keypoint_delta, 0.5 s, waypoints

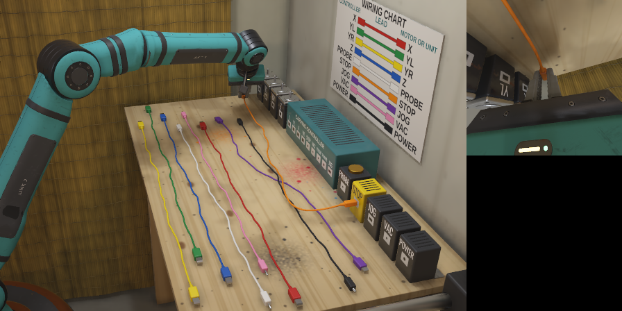R 35 693 1697, -7 85 52, -99 -1 -12, 12. Camera 1587, 0 48 88, 100 0 0

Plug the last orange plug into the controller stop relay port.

R494462340565501468594502495
